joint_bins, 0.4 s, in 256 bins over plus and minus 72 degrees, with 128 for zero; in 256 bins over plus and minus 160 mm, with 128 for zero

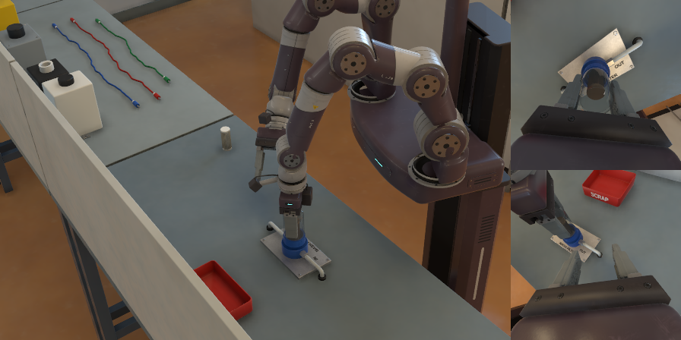R joints -1 -2 65 103 107 41 20, 397 -44 960, 37 64 -68, 86 -51 -1, 58. L joints -15 19 36 103 1 21 166, 385 101 912, 0 -1 -100, -46 -89 1, 51. Torso joints 740. Base. Camera 759 1354 2082, -18 -78 -60, -96 27 -7

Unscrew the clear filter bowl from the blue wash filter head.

128 128 128 128 128 128 128 157 128 128 128 128 128 128 129 178 128 128 128 128
